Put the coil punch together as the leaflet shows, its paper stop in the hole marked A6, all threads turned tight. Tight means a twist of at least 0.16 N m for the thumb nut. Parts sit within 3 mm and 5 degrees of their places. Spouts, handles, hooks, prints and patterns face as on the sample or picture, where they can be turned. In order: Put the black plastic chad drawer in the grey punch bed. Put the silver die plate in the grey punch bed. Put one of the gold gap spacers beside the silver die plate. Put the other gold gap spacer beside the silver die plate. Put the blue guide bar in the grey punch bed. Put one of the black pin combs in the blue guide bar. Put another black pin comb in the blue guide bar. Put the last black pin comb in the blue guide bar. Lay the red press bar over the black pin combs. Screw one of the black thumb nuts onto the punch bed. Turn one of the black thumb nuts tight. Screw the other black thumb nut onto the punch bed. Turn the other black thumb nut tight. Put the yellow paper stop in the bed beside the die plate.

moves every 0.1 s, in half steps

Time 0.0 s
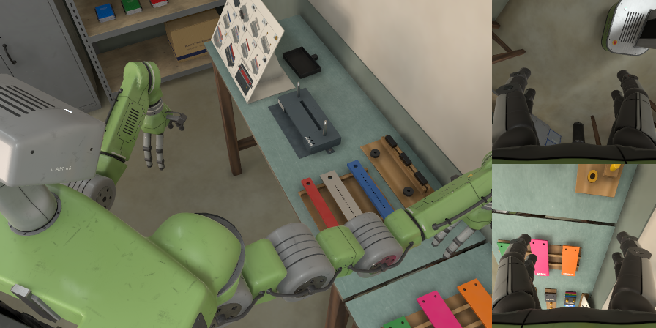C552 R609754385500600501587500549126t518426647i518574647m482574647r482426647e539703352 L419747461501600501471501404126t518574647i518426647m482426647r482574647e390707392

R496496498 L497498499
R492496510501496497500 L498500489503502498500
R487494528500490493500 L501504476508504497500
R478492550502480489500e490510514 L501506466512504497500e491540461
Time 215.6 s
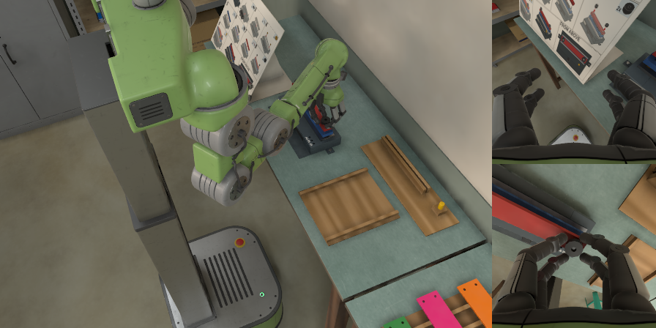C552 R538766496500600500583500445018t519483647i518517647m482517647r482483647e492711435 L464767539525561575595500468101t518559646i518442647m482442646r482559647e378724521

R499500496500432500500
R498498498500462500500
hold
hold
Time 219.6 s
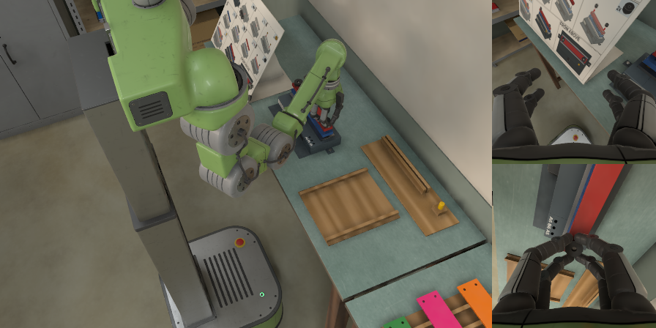C552 R538766496500600500578500562001t519491646i518508646m482509647r482492646e494728438 L464767539525562575595500468101t518559646i518442647m482442646r482559647e378724521

R498498498500612500500
R499498496500592500500t500501500i500499499m500499499r500501499
R500498498500568500500t500502500i500497499m500496499r500503499
R500498498500538500500i500496499r500504499
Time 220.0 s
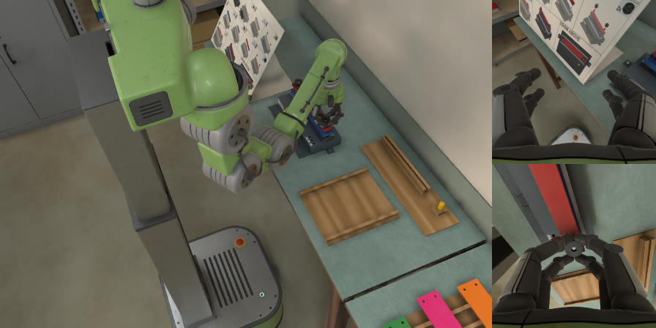C552 R538767496500600499600500501000t519492646i518508646m482508646r482492646e495730439 L464767539525562575595500468101t518559646i518442647m482442646r482559647e378724521

R499498496t499503499m500496499
Rt499502499i500498499m500498499r500503499
Rt500501499i500499499r500501499
Rm500499500
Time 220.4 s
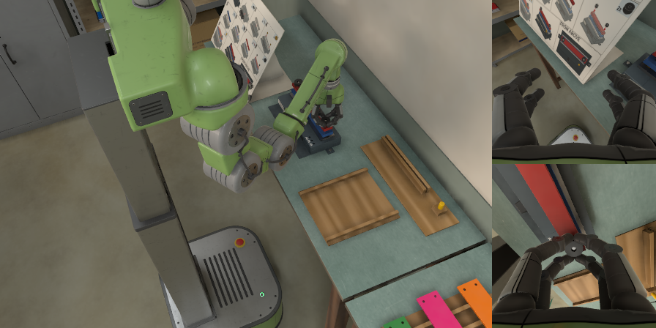C552 R538767496500600499600500495000t519492646i518507646m482508646r482493646e495731439 L464767539525562575595500468101t518559646i518442647m482442646r482559647e378724521

R498498498502494500500t500496500i500504500m500503500r500496500
R498498498502484500500t499489501i500511501m500510501r500489501
R498496498500464500500t499485501i500516501m500515501r500484501
R500498498500442500500t500488501i500515501m500515501r500485501e496484497 Le500502500
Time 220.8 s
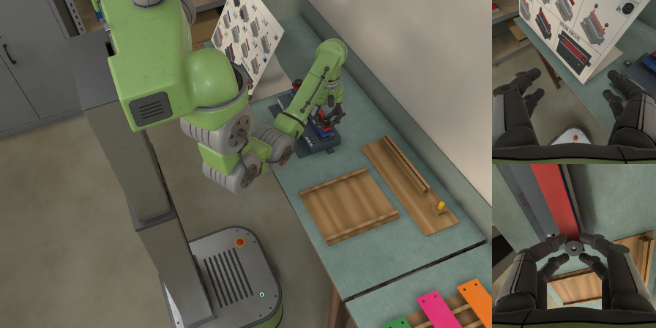C552 R538766496500600500599500513023t518480647i518519647m482519647r482481647e495730439 L464767539525562575595500468101t518559646i518442647m482442646r482559647e378724521

R500500498500418500500i500509500m500509500r500491500
R499500496500400500500r500497500
R498498498500392500500i500501500
R498498498500390500500
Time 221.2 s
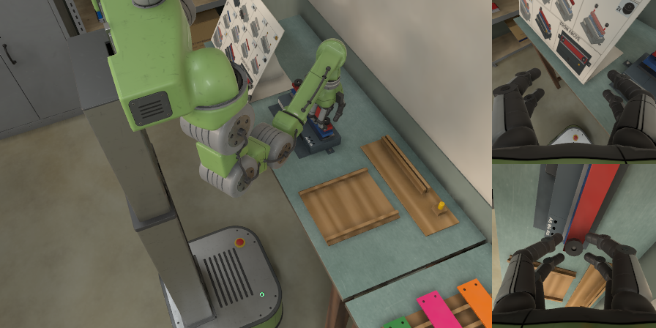C552 R538766496500600500567500575033t519476647i518525647m482525647r482476647e494727438 L464767539525562575595500468101t518559646i518442647m482442646r482559647e378724521

R498498498500388500500
R498500498502390500500
R500500498502390500500
R501500496500390500500e495476495 Le500502500
